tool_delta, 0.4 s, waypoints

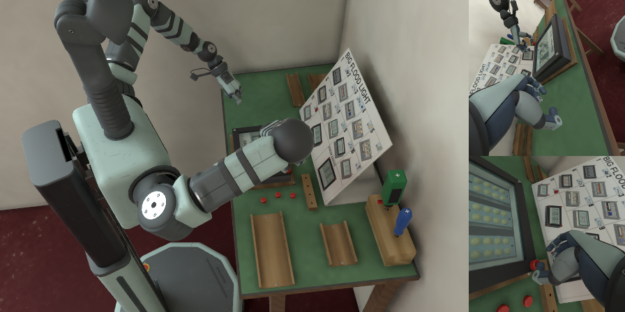R 102 1025 794, 2 100 -1, 71 0 70, 16, tips 14 19 91, 14 59 92, 5 36 61, -8 34 54. L -80 1015 1097, 19 98 7, -59 6 80, 20, tips 14 -17 90, 14 -62 91, 5 -37 62, -8 -34 56. Base. Camera 1869, -6 77 64, 100 8 0

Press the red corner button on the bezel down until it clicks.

R502501509500502500499t500501500i500500500m500500501r500500501 L500501500t500500500i500500500m500500500r500500500 B500500500
